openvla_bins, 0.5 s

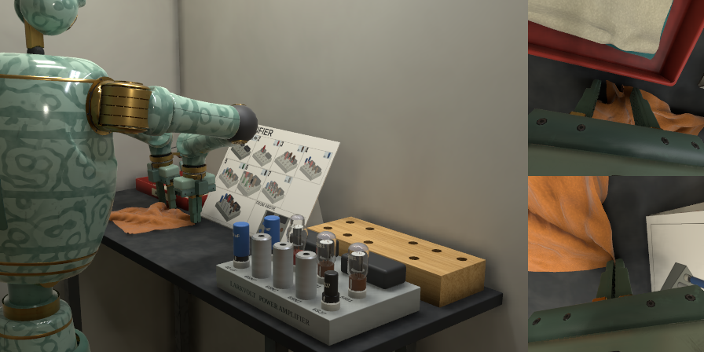R -191 117 2061, 1 97 25, 78 -16 61, 2. L -290 81 2212, 8 95 29, 63 17 -76, 46. Base. Camera 624, 0 -97 -24

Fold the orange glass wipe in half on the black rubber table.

134 129 126 128 128 128 8 123 115 127 126 128 130 107 128 128 128
